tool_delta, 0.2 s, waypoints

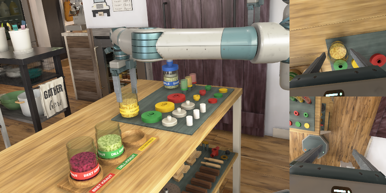R 564 255 1621, 0 100 0, 53 0 85, 128. L -120 427 1231, 0 100 0, 53 0 85, 104. Base. Camera 532, -3 34 94, 100 10 0

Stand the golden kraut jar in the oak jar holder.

R500500500500500500500 L500500511500500500500 B500500500
